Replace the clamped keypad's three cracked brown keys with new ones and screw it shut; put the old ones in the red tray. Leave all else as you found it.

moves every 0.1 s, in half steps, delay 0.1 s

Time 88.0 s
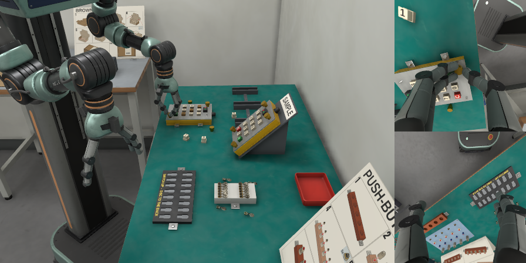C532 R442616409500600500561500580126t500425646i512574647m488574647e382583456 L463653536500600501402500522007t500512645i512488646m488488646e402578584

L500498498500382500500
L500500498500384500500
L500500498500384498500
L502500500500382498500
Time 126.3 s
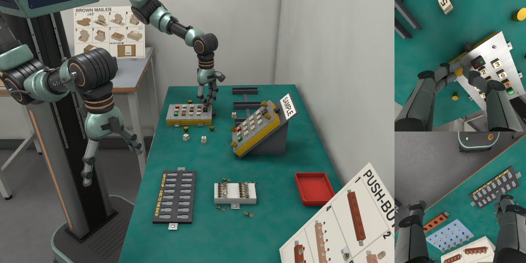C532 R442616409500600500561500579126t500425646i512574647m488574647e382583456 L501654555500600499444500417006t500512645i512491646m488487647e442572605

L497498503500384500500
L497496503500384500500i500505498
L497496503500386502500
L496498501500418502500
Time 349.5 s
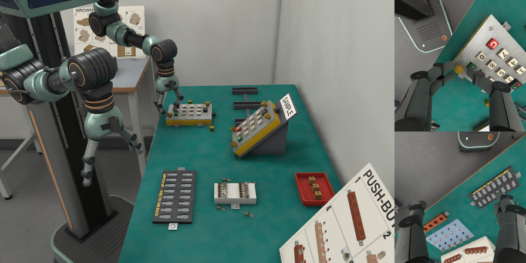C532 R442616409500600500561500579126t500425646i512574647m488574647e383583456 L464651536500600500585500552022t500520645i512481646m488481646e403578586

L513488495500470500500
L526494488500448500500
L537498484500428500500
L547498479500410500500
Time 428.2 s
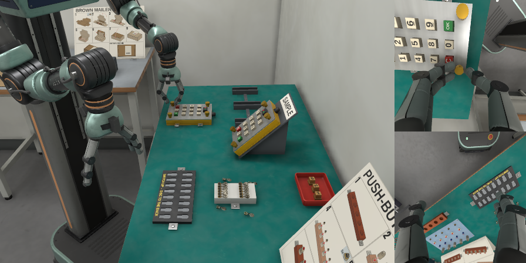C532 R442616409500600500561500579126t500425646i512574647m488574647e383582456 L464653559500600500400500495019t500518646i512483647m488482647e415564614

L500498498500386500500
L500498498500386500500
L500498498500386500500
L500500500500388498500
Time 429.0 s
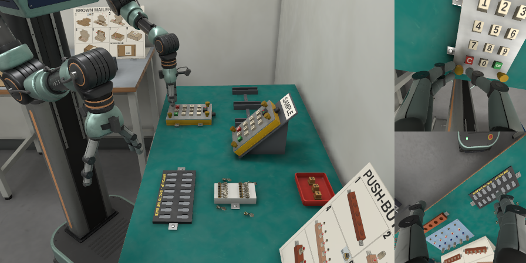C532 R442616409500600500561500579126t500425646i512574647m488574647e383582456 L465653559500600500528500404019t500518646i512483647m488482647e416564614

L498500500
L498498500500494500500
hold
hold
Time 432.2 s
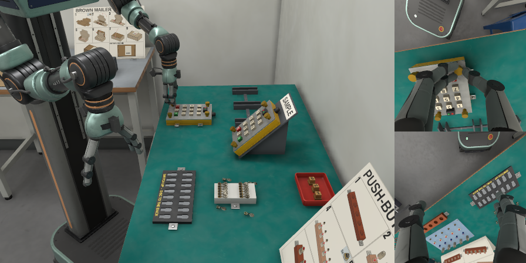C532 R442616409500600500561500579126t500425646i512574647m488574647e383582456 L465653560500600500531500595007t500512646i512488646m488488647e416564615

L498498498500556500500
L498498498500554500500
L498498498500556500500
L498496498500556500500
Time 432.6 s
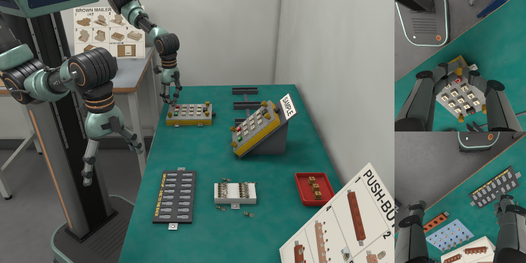C532 R442616409500600500561500579126t500425646i512574647m488574647e383582456 L465653560501600500566500575007t500512646i512488646m488488647e416563615

L498496498500556500500
L498498498502554500500
L498498498502556500500
L498498498500554500500
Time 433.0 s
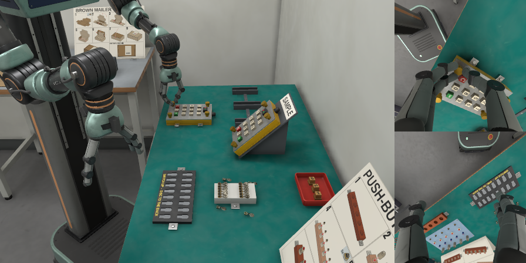C532 R442616409500600500561500579126t500425646i512574647m488574647e383582456 L465653560500600500591499541007t500512646i512488646m488488647e416564614

L496498499500540500500
L498498500500486500500t500490496m500506497
hold
hold
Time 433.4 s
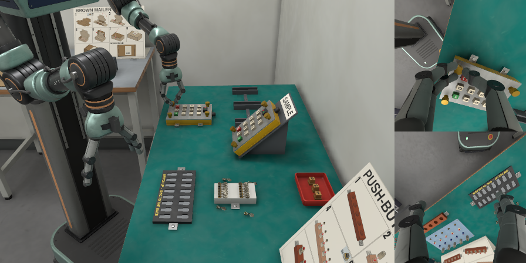C532 R442616409500600500561500579126t500425646i512574647m488574647e383582456 L466653560500600500595500532007t500512645i512487646m488489646e416564614

Lm500507497
hold
Lt500494497i500505498m500505498
L496498501500498500500t500499500i500501500m500501500
L496496501t500501500i500499500m500499500
L496494501t500502500i500497500m500497500
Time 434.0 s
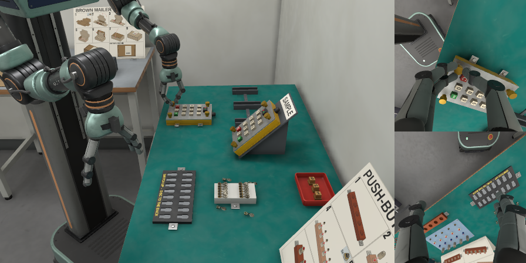C532 R442616409500600500561500579126t500425646i512574647m488574647e383582456 L465653560500600500594500533008t500513646i512487647m488488647e416564614

L498490500t500503500i500496500m500496500
L498484500t500507500i500493500m500493500
L498476500t500515500i500486500m500486500
L498466500t500521500i500479500m500479500
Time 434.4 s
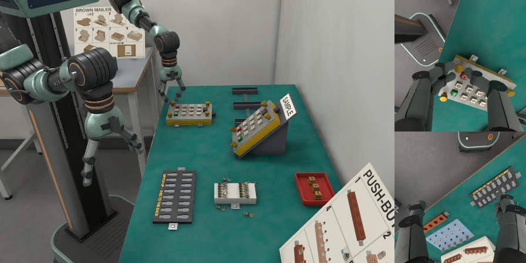C532 R442616409500600500561500579126t500425646i512574647m488574647e383582456 L465651560500600500594500533018t500518646i512482647m488483647e417563615

L496454499t500526499i500474500m500474500
L495438497t500527500i500472500m500472500
L492428492t500527500i500471500m500471500
L482434482t500528500i500474500m500476500
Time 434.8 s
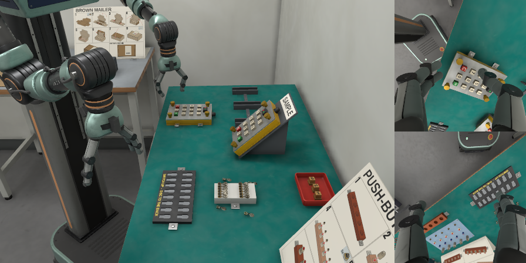C532 R442616409500600500561500579126t500425646i512574647m488574647e383582456 L465638559500600500594499533085t500551646i512449647m488450647e425555623

L476444475t500522500i500481500m500477499
L478458476t500513500i500486499m500484499
L486474483t500507499
L492488492t500504499
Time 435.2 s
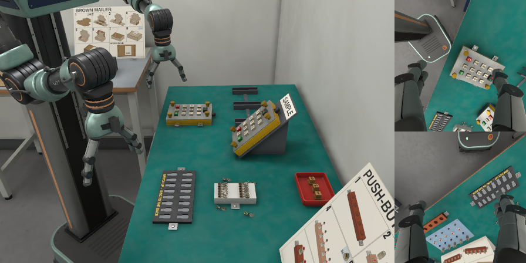C532 R442616409500600500561500579126t500425646i512574647m488574647e383582456 L461629554500600500594500533126t500572646i512428647m488427647e424555623

hold
hold
hold
hold
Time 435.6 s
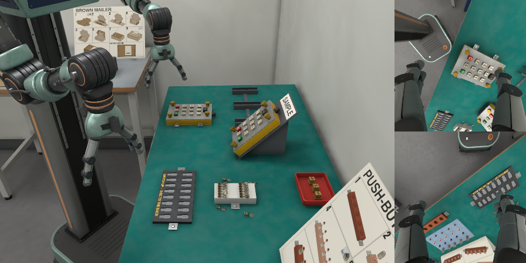C532 R442616409500600500561500579126t500425646i512574647m488574647e383582456 L461628554500600500594500533126t500576645i512426647m488426646e423556622

Lt500499500
hold
hold
hold
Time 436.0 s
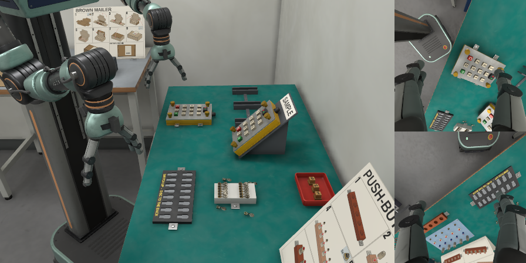C532 R442616409500600500561500579126t500425646i512574647m488574647e383582456 L461628554500600500594500533126t500575645i512426647m488426646e423556622

hold
hold
hold
hold
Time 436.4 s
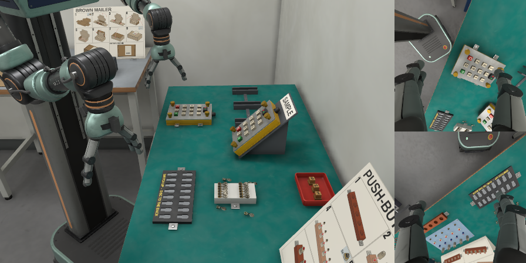C532 R442616409500600500561500579126t500425646i512574647m488574647e383582456 L461628554500600500594500533126t500575645i512426647m488426646e423556622

done
